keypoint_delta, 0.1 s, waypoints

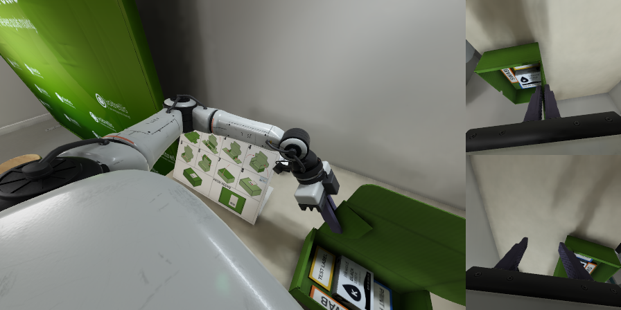R 535 395 70, -13 89 43, -55 30 -78, 76. L 275 415 181, 53 77 -37, 58 -1 81, 7. Base. Head 48 42. Camera 1364, 0 67 74, 100 0 0

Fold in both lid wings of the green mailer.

R483504490495509494488500485 L501499500496502497501502504 B500500500 E499500
